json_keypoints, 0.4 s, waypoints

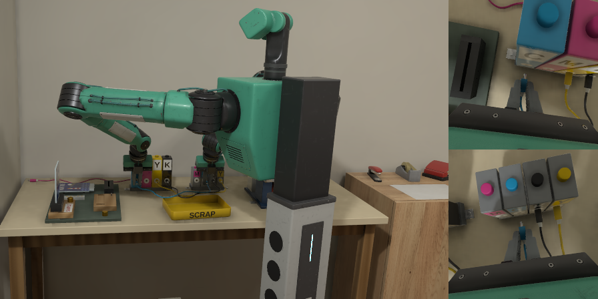R 474 -26 55, 39 -15 -91, -34 -94 1, 10. L 575 242 56, 39 -15 -91, -34 -94 1, 10. Base. Camera -1183 1019 637, 81 -55 -22, -55 -83 6
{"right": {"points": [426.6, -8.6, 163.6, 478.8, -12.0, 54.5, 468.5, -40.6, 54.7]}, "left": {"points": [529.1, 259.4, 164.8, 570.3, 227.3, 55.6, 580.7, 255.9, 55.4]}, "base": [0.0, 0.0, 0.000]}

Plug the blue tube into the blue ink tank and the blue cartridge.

{"right": {"points": [439.3, -13.2, 163.2, 489.7, -21.4, 54.1, 482.9, -40.2, 54.2]}, "left": {"points": [541.8, 254.9, 163.7, 584.7, 227.7, 54.5, 591.5, 246.5, 54.4]}, "base": [0.2, 0.0, 0.000]}
